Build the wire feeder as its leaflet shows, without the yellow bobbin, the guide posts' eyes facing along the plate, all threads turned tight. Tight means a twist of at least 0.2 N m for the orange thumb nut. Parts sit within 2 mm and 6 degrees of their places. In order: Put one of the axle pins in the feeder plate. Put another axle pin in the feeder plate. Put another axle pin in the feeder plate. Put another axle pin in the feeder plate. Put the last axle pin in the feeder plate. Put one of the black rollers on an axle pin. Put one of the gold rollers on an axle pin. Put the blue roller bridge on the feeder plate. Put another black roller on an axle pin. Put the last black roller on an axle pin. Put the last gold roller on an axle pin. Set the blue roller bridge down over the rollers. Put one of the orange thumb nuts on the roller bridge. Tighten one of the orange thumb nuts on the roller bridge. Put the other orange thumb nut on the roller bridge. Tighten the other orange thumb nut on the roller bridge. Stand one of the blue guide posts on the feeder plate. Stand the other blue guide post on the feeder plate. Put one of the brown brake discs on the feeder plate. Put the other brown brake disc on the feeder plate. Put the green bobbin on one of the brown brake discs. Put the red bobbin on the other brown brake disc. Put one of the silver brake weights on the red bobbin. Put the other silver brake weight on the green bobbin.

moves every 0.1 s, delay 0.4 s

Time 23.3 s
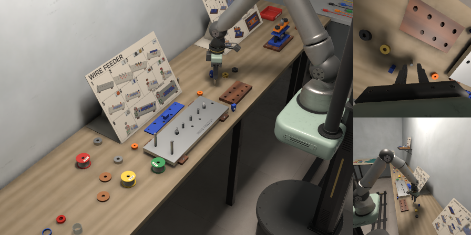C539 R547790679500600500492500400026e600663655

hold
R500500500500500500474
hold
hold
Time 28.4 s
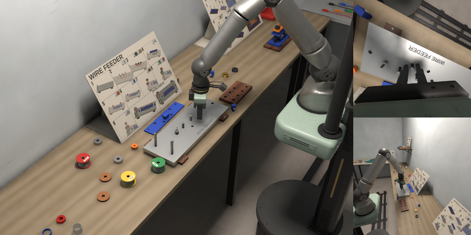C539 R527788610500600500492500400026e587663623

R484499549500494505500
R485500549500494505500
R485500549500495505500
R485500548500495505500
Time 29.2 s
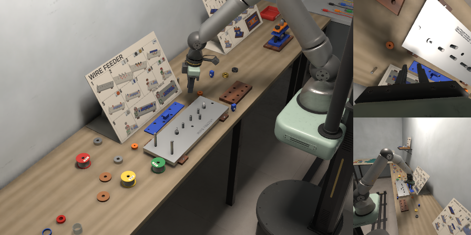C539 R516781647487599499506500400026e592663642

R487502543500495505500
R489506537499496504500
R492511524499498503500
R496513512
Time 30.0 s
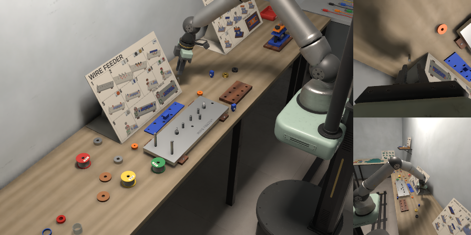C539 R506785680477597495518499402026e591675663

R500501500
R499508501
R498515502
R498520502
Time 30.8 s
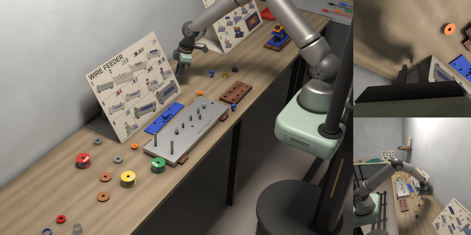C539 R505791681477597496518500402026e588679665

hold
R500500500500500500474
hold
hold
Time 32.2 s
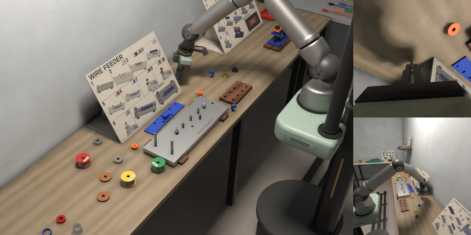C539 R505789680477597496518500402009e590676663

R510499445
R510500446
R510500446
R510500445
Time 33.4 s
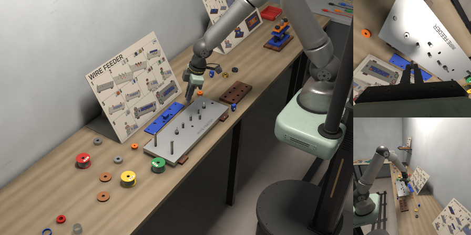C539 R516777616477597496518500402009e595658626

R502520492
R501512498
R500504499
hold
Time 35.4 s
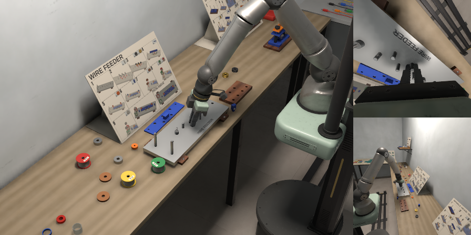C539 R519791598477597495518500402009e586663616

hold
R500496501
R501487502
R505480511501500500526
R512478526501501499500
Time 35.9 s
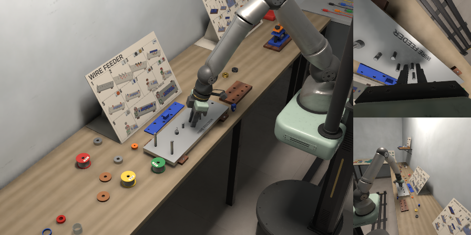C539 R519791598477597495518500402020e586663616

R518483538500501497500
R522492545500501497500
R523499548500502497500
R523501548501502497500
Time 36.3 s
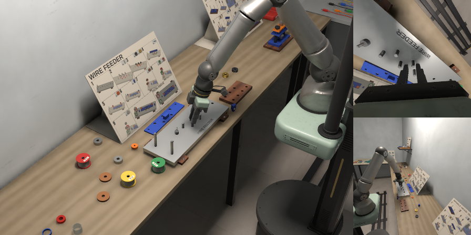C539 R520785601477597496518501402044e593659620

R523500548501502496500
R523500548500502496500
R523500549500502497500
R524500549501501497500
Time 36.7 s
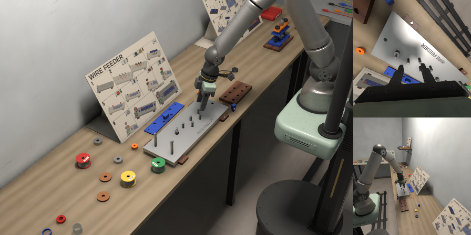C539 R530782621481598497515500401046e601655630

R523500548501501497500
R523501548501502497500
R523501548501502497500e512501521
R523500548500502496500
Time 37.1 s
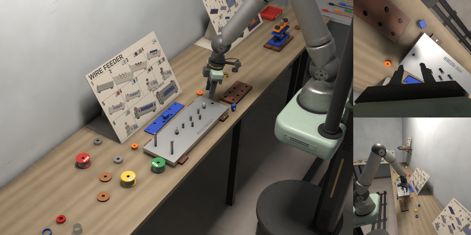C539 R541782642485599498513500401046e607654639

R523500549500502497500
R523500549501502497500
R524500548501502497500
R523500548501501497500
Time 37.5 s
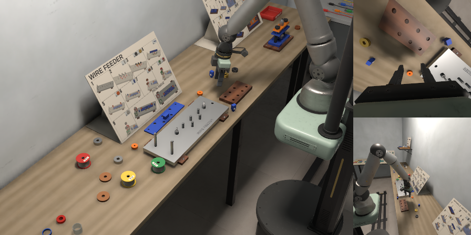C539 R551782663490599499510500401046e613654648

R523500548500502496500
R522501547500502496500
R520505543501501497500
R517512535501501498500
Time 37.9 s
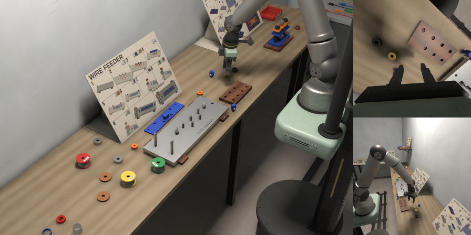C539 R562782685494600500507500400046e617656656

R511517523
R505519512
R502515504
hold
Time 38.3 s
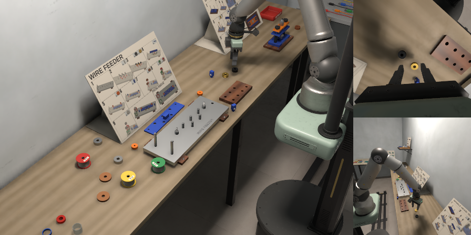C539 R571783704499600500506500400046e619660665

hold
R499500500
hold
R500504500
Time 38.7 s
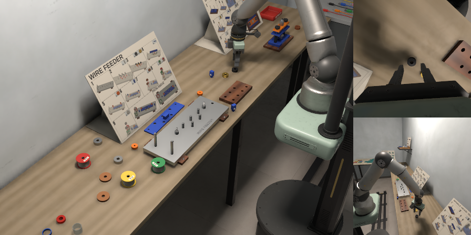C539 R574790709500600500505500400046e617663669

R500511500
R500518501
R500521501
R500517500
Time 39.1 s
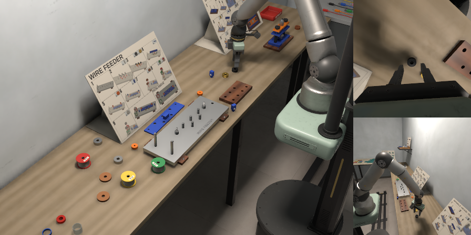C539 R573791709500600500505500400046e617663670

R500510500
R500504500
hold
hold
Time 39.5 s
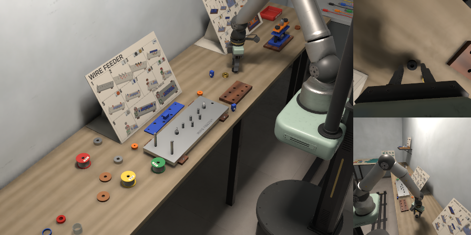C539 R573798709500600500505500400046e614668673

R500500500500500500460
R500500500500500500460
R500500500500500500460
R500500500500500500490
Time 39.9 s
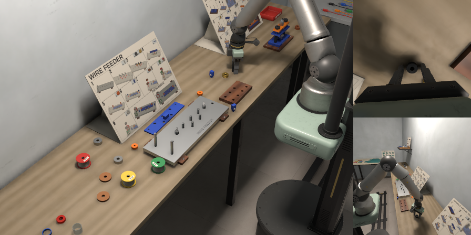C539 R573800709500600500505500400046e614668674

R500500500500500500490
R500500500500500500490
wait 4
R500491500
R499482497
R494474487
R487471476
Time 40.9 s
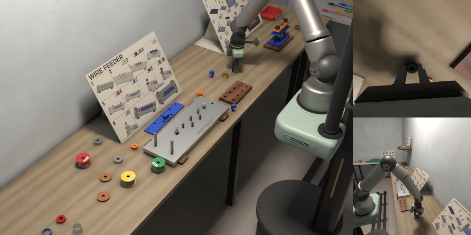C539 R573800709500600500505500400028e614668674

R480478465
R477489458
R475495455
R475496454
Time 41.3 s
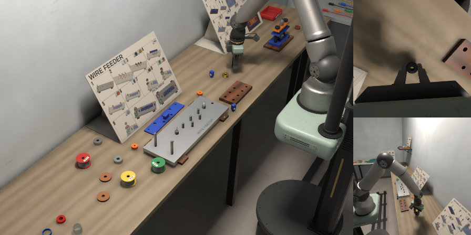C539 R570790704500600500505500400028e616662666

R475496455
R476497455
R475496454
R475496454
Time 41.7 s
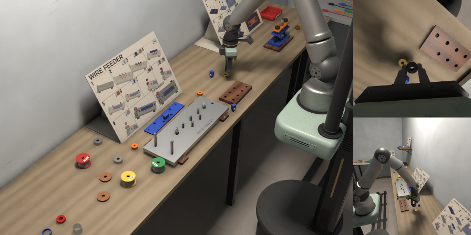C539 R560786685500600500505500400028e611658656

R475496455
R475496456
R475497455
R476497454
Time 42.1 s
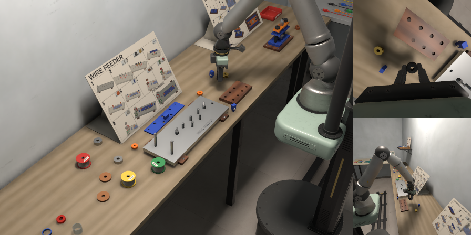C539 R549785664500600500505500400028e605657647

R475496454
R475496455
R475497455
R475496455
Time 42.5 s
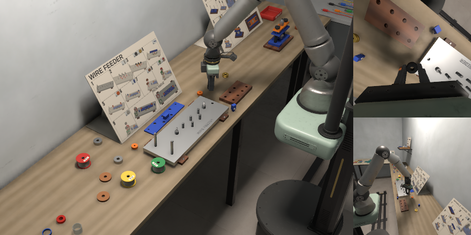C539 R537783645500600500505500400028e599658639

R475496455
R475497455
R475497455
R476497456
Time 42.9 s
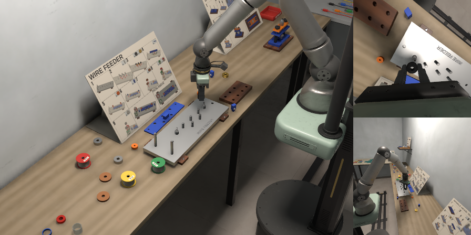C539 R526781625500600500505500400028e592660631

R479502461
R483508468
R490514481
R495516492
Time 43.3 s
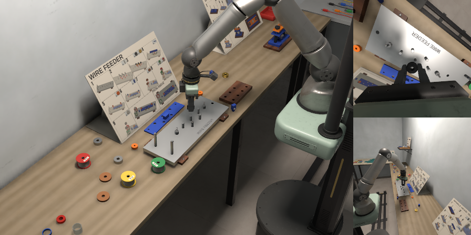C539 R515780605500600500505500400028e584665623

R498510498
R500503499
hold
hold
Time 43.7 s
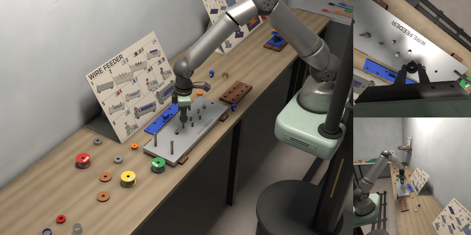C539 R510785596500600500505500400028e578671618

hold
R500502500
R500505500
R500506500
R500506500
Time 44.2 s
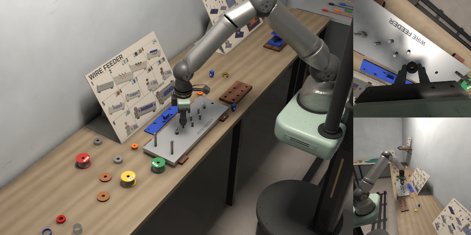C539 R510786596500600500505500400028e578671618

R500506500
R500505500
R500505500
R500505500
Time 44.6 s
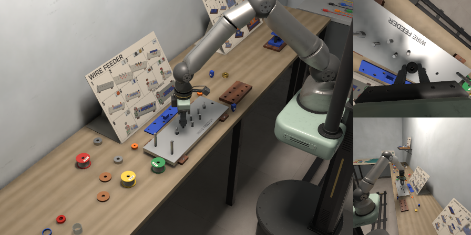C539 R510788596500600500505500400028e577672618

R500506500
R500506500
R500506500
R500505500
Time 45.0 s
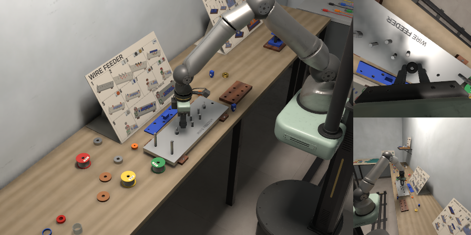C539 R510790596500600500505500400028e575673617

hold
hold
R500500500500500500512
hold
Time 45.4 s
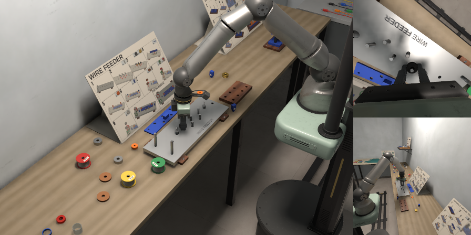C539 R510793596500600500505500400028e574675617

hold
hold
R500499501
R500492501
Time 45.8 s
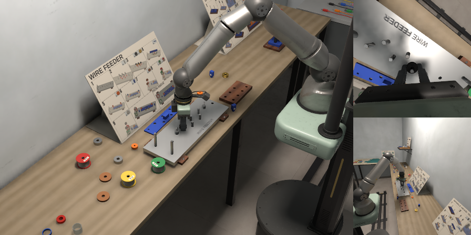C539 R510793596500600500505500400040e574675617

R502483504500500500506
R508478517
R515478531e520481520
R520485541
R522492545
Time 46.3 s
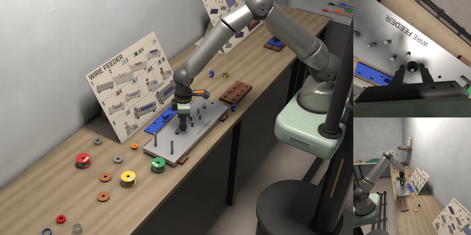C539 R510789596500600500505500400047e576673618

R523496546
R523497547
R523497547
R523497547
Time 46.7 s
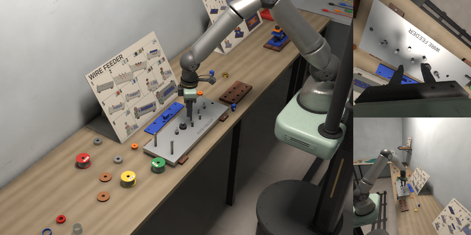C539 R518783613500600500505500400046e585665627

R523497547
R523497547
R523497547
R523497547
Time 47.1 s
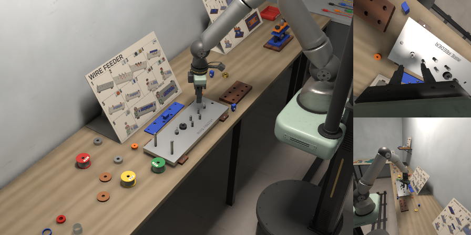C539 R529781633500600500505500400046e594660635

R522497547
R522496547
R523496546
R523497546
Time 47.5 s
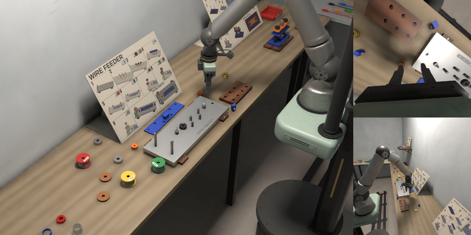C539 R539780654500600500505500400046e602657643

R523497547
R522498546
R521501543
R518507537
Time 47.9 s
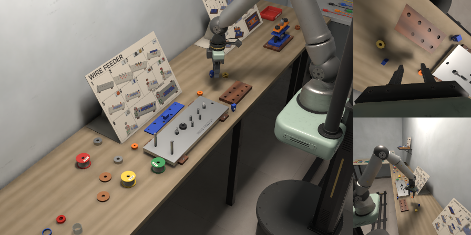C539 R549778674500600500505500400046e609656650

R513518527
R508526517
R504526508
R502520503
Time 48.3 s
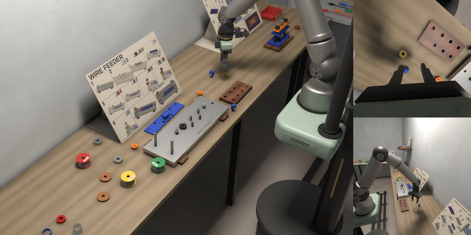C539 R559779693500600500505500400046e613658657

R500511500
R500504500
hold
hold
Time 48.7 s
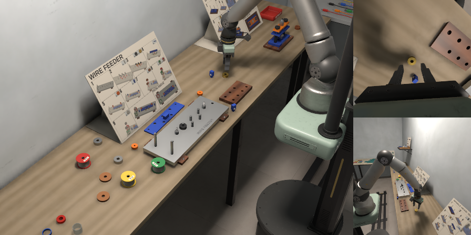C539 R561790698500600500505500400046e610663664

R500507500
R500515500
R500520500
R500520500
R501514500
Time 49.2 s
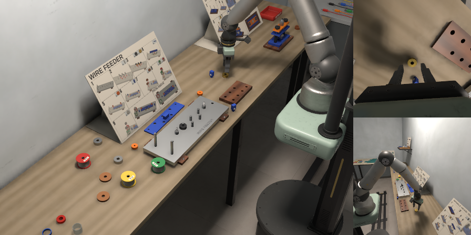C539 R561791698500600500505500400046e609664665

R500506500
R500502500
hold
hold
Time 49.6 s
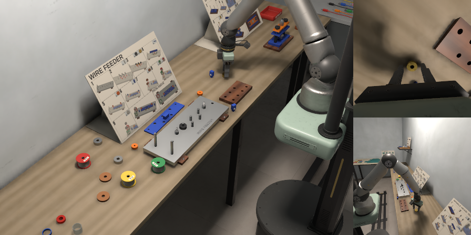C539 R561799698500600500505500400046e606668668

R500500500500500500460
R500500500500500500460
R500500500500500500465
hold
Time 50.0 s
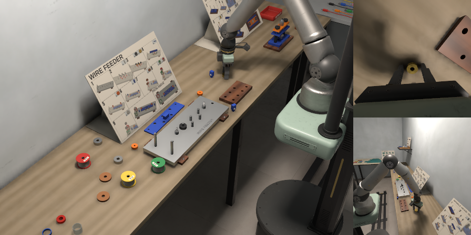C539 R561800698500600500505500400046e605668668

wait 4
R498494493
R494488484
R488486469
R484486458
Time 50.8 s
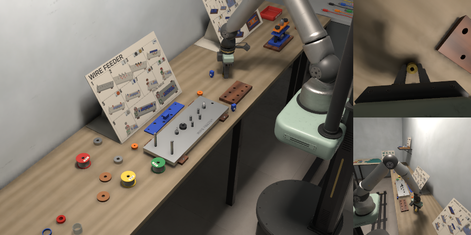C539 R561800698500600500505500400029e605668668

R482487451
R482487449
R481488449
R482488450
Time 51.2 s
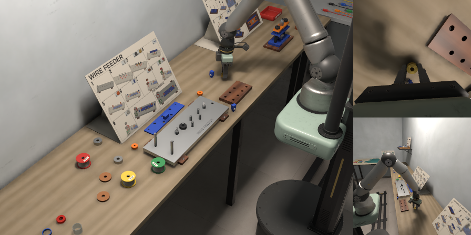C539 R557795688500600500505500400029e604663660

R481488450
R481488449
R481488449
R481488450
